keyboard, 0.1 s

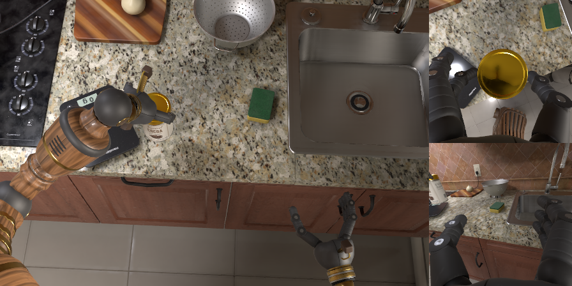R 281 1204 351, -22 0 98, 98 0 22, 110, tips 0 -65 145, 23 63 147, 0 63 146, -23 63 147. L -124 1148 583, 24 86 44, 88 0 -47, 77, tips 0 52 145, 23 -78 145, 0 -43 146, -23 -78 145. Camera 1379, 2 92 39, 100 -2 0

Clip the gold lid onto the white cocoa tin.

L> a26 f5 w4 q6 x15
